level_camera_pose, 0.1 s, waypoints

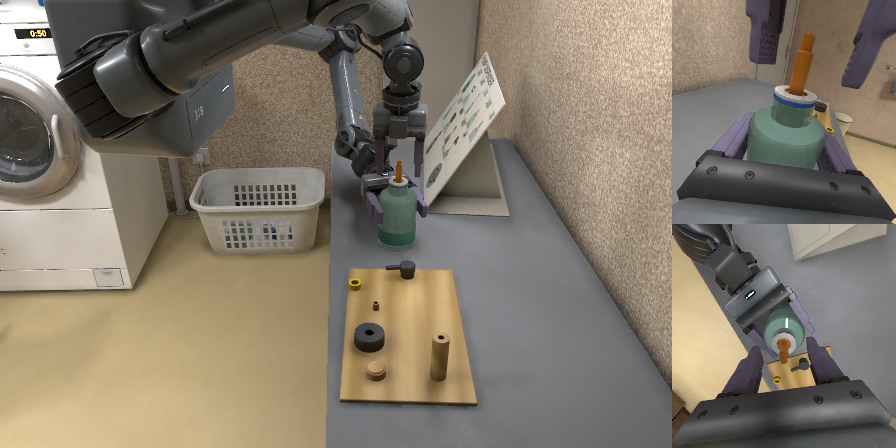R 110 487 1038, 0 100 0, 98 0 -19, 61. L 115 573 1018, 24 7 -97, -97 0 -24, 79. Base. Camera 1454, -1 51 86, 100 2 0
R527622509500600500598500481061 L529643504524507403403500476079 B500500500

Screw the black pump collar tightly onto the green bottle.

R527617509500600500598500481061 L529643504524507403403500476069
